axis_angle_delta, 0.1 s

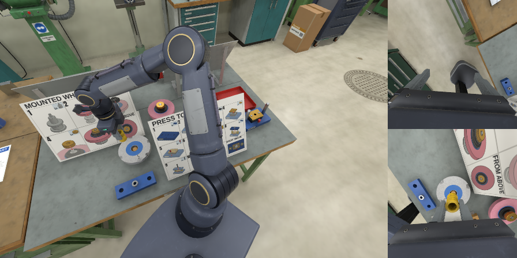R 479 -155 195, 0 0 -100, 68 -73 0, 31. L 359 480 326, 0 0 -100, 42 -91 0, 110. Base. Head -52 55. Camera 18 -56 740, 36 -45 -82, -78 -62 0

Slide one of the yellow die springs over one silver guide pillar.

right position: -1.2 -5.3 0.5; rotation: -0.70 0.64 0.32 0.4; gripper: 0.0
left position: 0.0 0.0 0.0; rotation: 0.99 -0.16 0.02 0.1
base: 0.0 0.0 0.0
